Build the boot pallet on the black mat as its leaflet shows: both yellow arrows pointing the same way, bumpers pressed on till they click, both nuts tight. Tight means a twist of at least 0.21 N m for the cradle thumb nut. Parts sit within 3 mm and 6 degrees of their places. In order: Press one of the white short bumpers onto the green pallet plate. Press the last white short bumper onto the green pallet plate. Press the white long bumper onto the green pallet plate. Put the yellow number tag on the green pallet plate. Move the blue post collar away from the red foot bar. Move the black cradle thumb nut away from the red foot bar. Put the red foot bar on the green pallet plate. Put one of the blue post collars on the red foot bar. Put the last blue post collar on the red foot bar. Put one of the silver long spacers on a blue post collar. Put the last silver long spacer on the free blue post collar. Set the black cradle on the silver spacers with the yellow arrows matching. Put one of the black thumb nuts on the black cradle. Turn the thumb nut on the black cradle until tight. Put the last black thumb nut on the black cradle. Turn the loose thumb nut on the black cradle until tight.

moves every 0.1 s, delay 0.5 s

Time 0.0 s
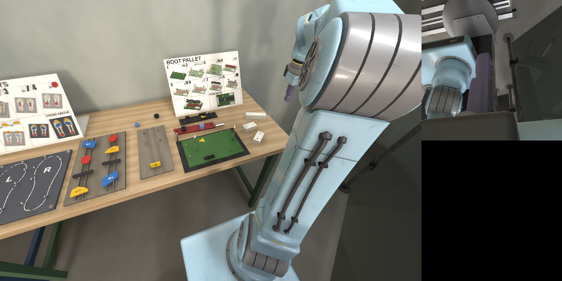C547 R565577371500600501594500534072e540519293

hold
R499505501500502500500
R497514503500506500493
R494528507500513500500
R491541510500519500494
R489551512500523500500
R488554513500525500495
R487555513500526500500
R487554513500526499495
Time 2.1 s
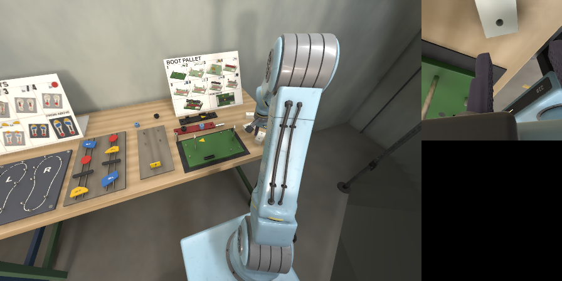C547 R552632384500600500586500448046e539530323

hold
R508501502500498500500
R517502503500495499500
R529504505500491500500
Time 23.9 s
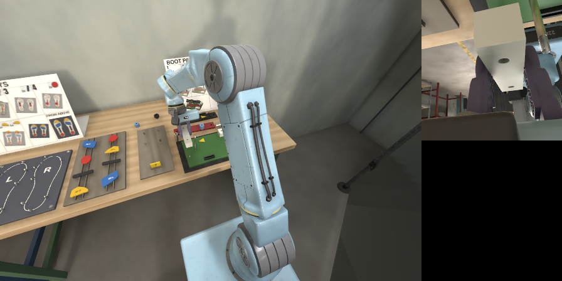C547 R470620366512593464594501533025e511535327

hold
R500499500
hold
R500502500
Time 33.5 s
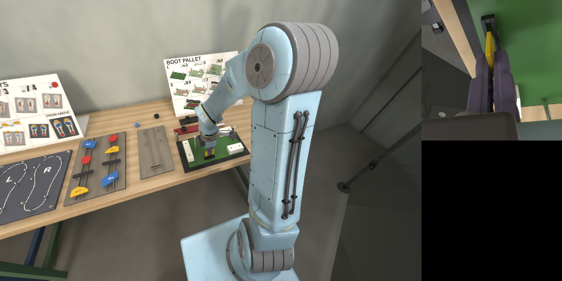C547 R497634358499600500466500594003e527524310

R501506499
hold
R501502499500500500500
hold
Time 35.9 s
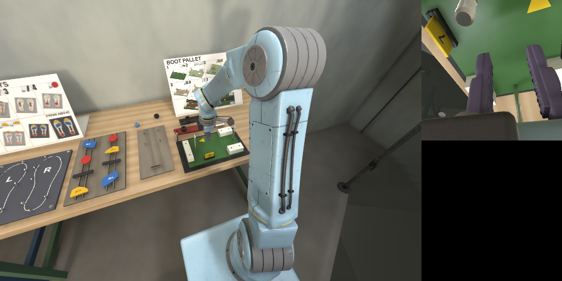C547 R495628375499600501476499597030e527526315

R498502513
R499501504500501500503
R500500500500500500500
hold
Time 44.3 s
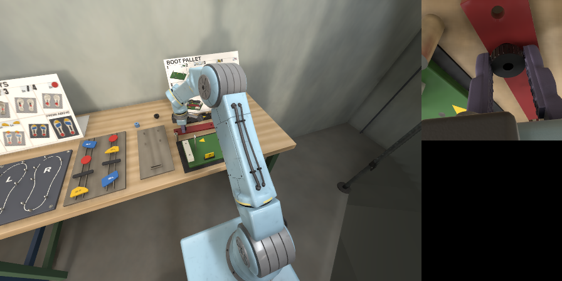C547 R464642399499600501492499600027e506549343

R496490504
R487489514
R478493525
R471501533
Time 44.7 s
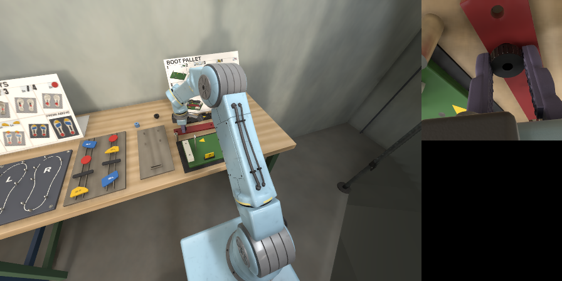C547 R464642399499600500492499600026e506549343

R469508534
R477515525
R487516514
R496511505
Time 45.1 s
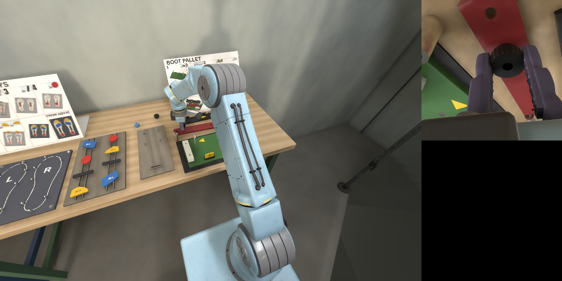C547 R461638402499600501492499600026e505550344

R499506501
R500503500
hold
hold
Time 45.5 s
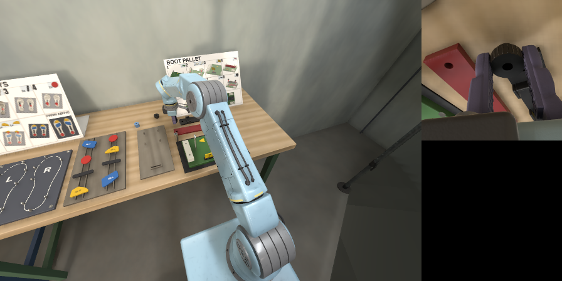C547 R450641415500600500492500600026e496566351

R500501500500500500515
R500501500500500500510
hold
hold
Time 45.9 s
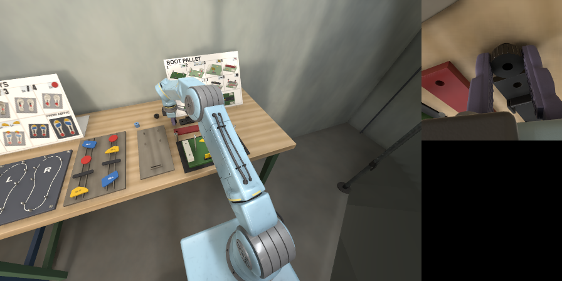C547 R449644416499600501492499600026e495568353

R500498500
R500496499
R505491496500500500503
R513485492500499500500
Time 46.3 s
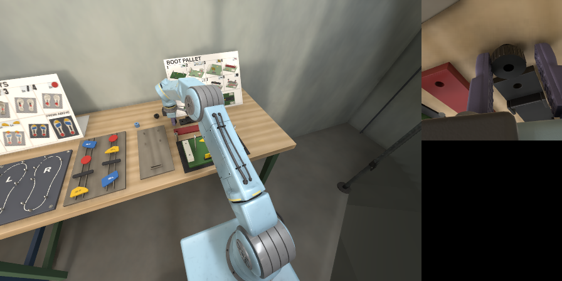C547 R449645416499600501492499600036e495569353

R528483486500497499513
R544487480500495498500
R555492475500493498511
R557495474500491498500
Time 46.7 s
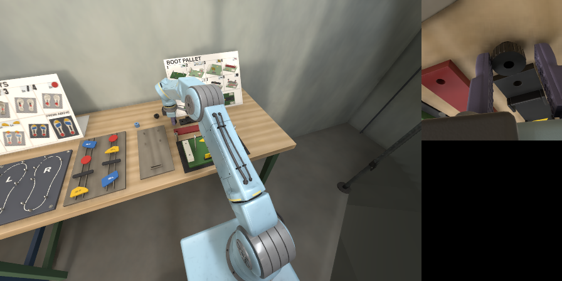C547 R449643416499600501492499600036e495568353

R550497477500491498500
R537498483500492498500
R521500490500494498500
R509500496
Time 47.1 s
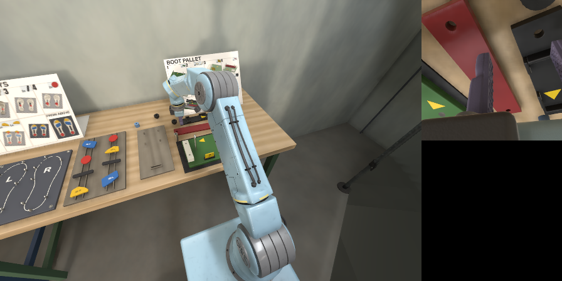C547 R464637409501600501486499599052e503556348

hold
hold
hold
R495505502
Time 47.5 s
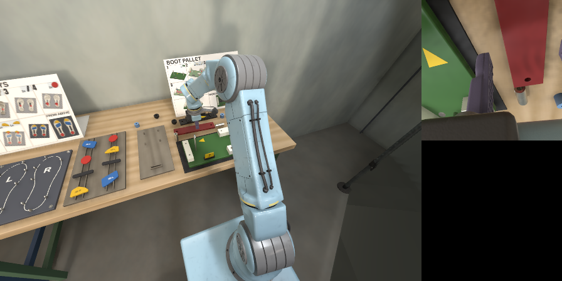C547 R483636400504600502474499597057e516544340

R490511505
R487517507
R488519506
R492516504
R497511503
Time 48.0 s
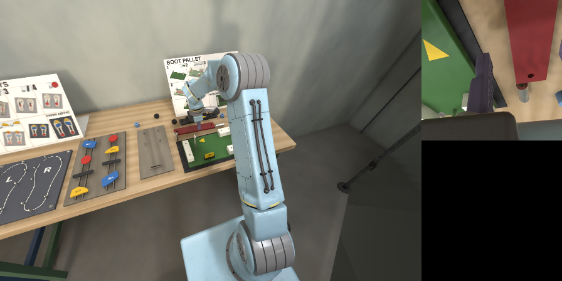C547 R484636400504600502473499596057e517543339

hold
hold
R499500500500500500460
R499500500500500500460
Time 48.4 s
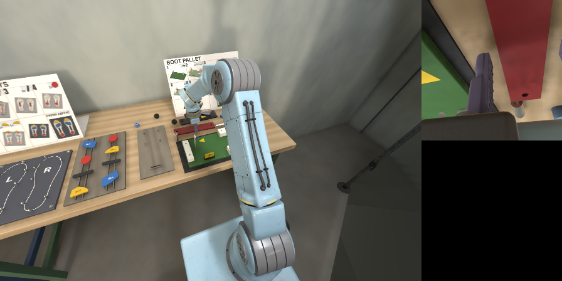C547 R479643402504600502473500596057e514547343

R500500500500500500460
R500500500500500500460
R500500500500500500490
R500500500500500500490
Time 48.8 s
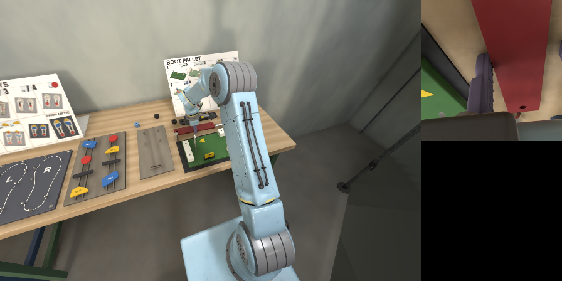C547 R478645403504600502473499596057e513549345

R500500500500500500490
hold
hold
hold
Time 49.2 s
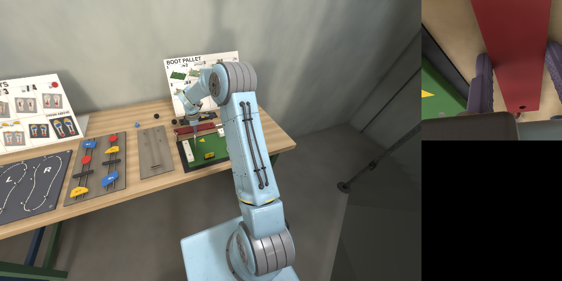C547 R478645403504600502473499596044e513549345

hold
R500493500
R500484500
R500467500
R501452500
R505447495
R510452488500499500500
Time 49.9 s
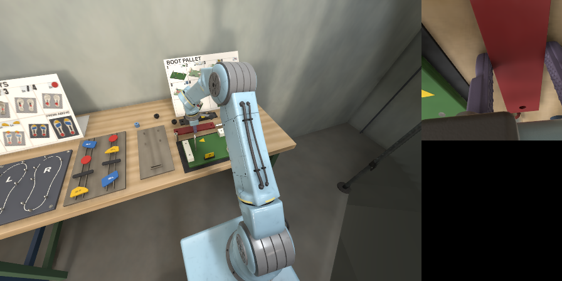C547 R478645403504600502473499596043e513549345

R521465476500498500500
R531478465500498500500
R537486458500498500500
R539489455500498500500
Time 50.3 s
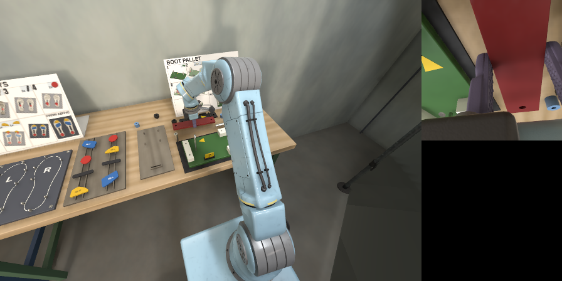C547 R478633403504600502473499596043e514544340

R538492456500498500500
R533495462499498500500
R521500475499498500500
R511502488
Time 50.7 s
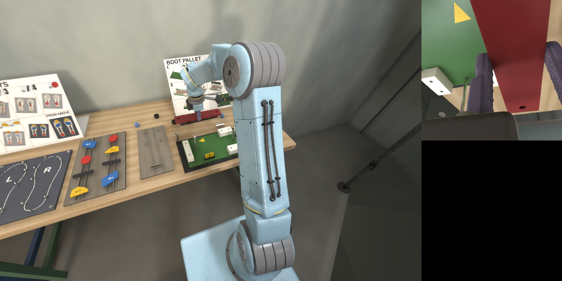C547 R487617393504600502470499596043e521533327

R504502496
hold
hold
hold
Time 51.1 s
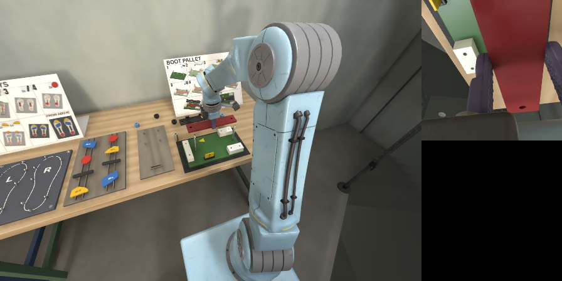C547 R503614375504600502467499595043e529523309

R500502500
R500504500
R500507500
R500510500
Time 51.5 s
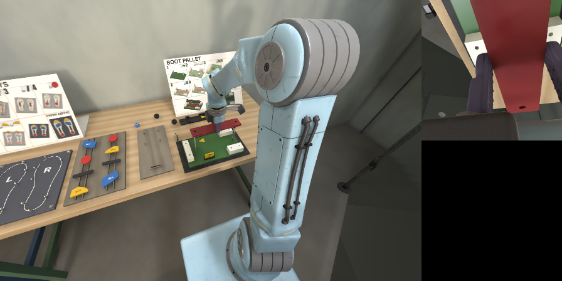C547 R506615372504600502467500594043e529522306

R500516500
R500522500
R500526501
R500533500
R501545500
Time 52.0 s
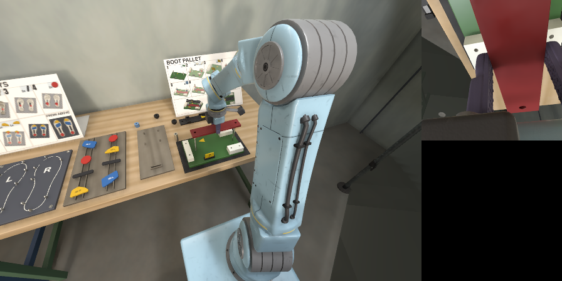C547 R506617372504600502467500594043e529522307

R500538501
R501523500
R500520501501500500500
R500513500
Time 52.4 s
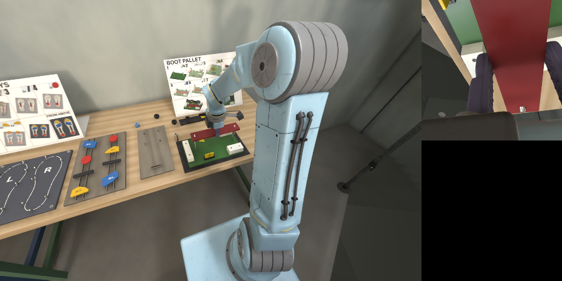C547 R505622373503600505467496594044e529523310

R501506500
hold
hold
hold
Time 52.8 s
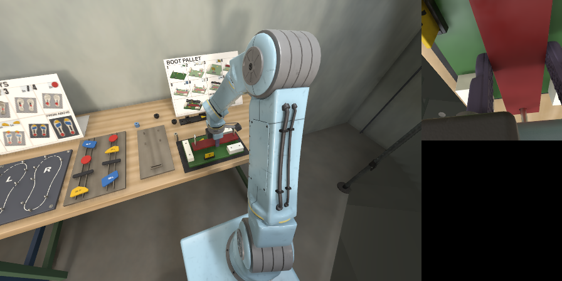C547 R505638372504600502467500594043e528528320

R500500500500500500514
R500500500500500500509
hold
hold
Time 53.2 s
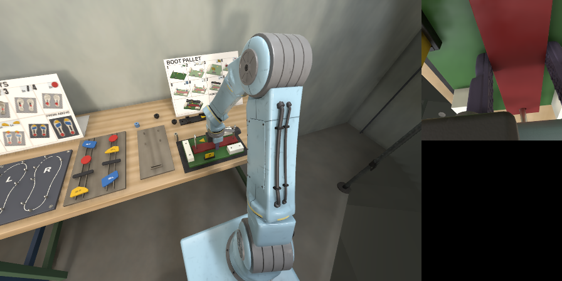C547 R505642372504600502466499594043e527530323

R501499500
R501497499
R500488498500501500500
R499475499
R492468503501509501500
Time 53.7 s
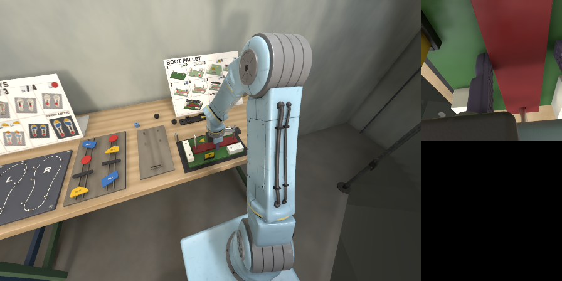C547 R505642372504600502466499594052e527530323

R479473509501522504500
R465484516501534506497
R456495521500543508500
R450502523499549510496
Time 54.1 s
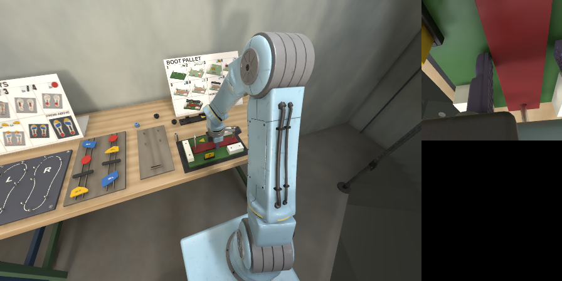C547 R506640372504600502467499594052e527529321

R447504524498553511500
R446504525496554511500
R446504525494553511500
R447504525493553511497
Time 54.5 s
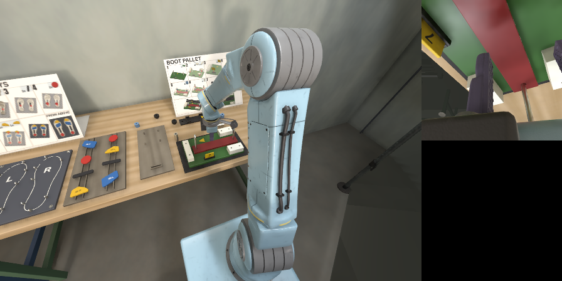C547 R497629375500600503497497600052e525527317

R447503525491553511500
R447503525489552512500
R446504525488552512500
R447504524486552512496
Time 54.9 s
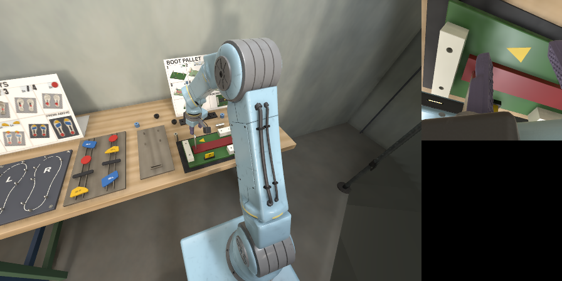C547 R475630385487599504567506574048e514533325

R446503525484551513500
R448503525483549513500
R449503524482548513500
R450503523481546513497
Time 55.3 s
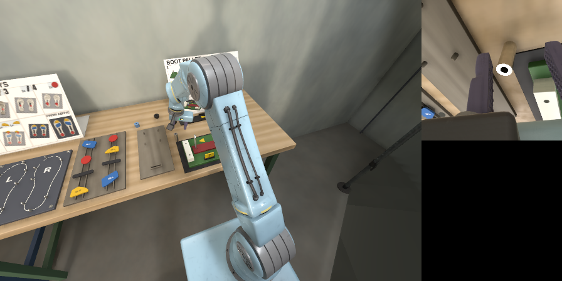C547 R451631396474596506597526503045e500542331

R453503522480543512500
R457503521481540512500
R466503517484532510500
R476502512489522507500
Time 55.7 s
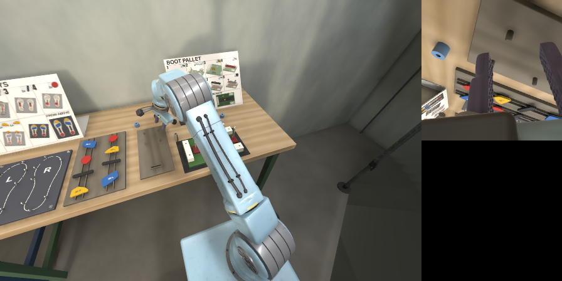C547 R428632407462592507564532430041e484555336

R488501508494511504500
hold
hold
R501499500
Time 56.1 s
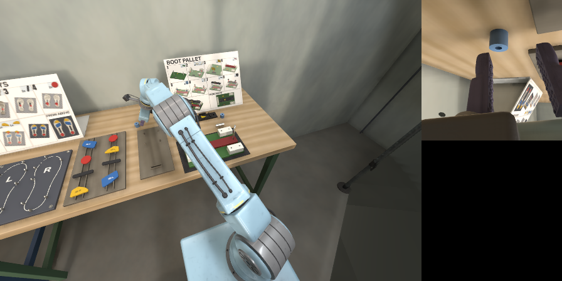C547 R408634416451587509503512401038e473574342

hold
R500501500
R498505499
R497511497
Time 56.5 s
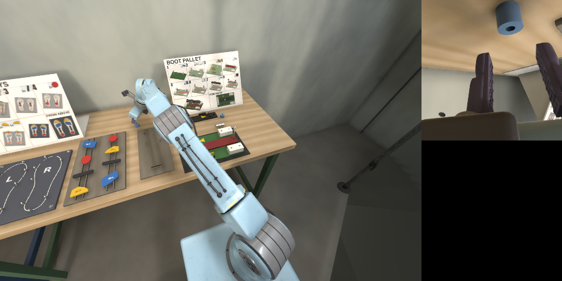C547 R401634419448585509482499402038e470583345

R496518496
R497522496
R499518497
R499511498
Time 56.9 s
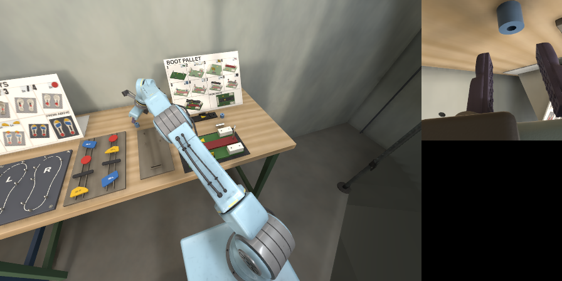C547 R401634419447584509483500402038e470583345

R500505499
hold
hold
R500500500500501500462
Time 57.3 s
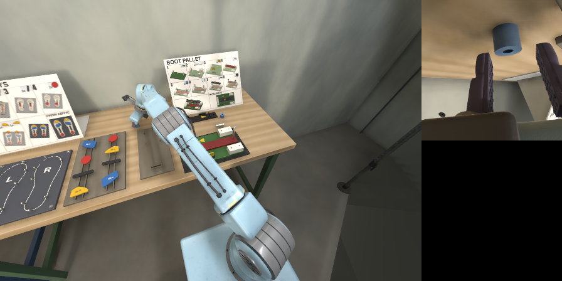C547 R399641417447585509483500402038e469584345

hold
R500499500
hold
hold
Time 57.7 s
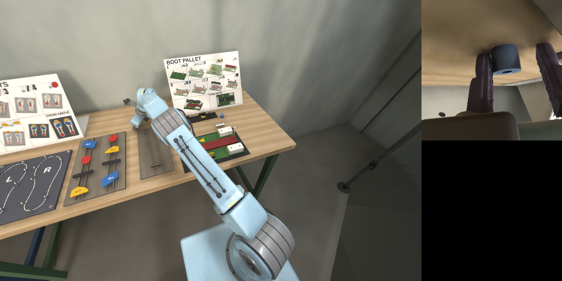C547 R399644417447584509483500402038e469585344

hold
hold
hold
R501495500
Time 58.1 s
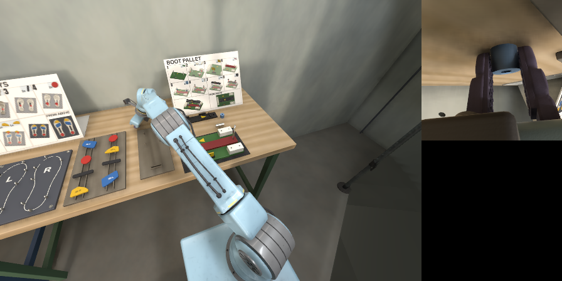C547 R399644417447584510482500402023e469585344

R504489498500499500500
R514481493500497500500
R525477486500495499500
R537476479500493499500
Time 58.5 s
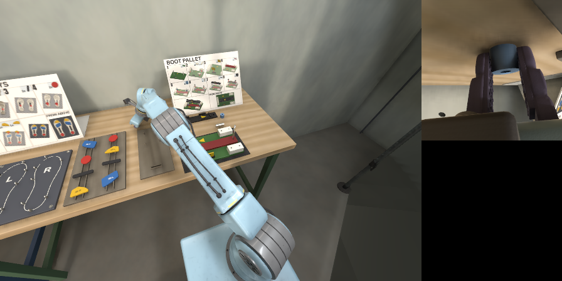C547 R399644417447584510482500402022e469585344

R545480474500492499500
R550481472500491499500
R549481471499491499500
R550481471499491499500
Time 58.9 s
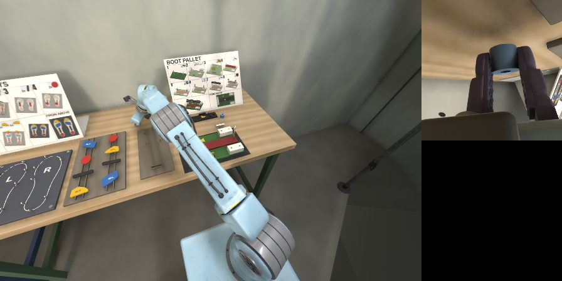C547 R404638415447584508485500401022e470579343

R550481472499491499500
R549482472499490499500
R549482472499490499500
R549481472499491500500
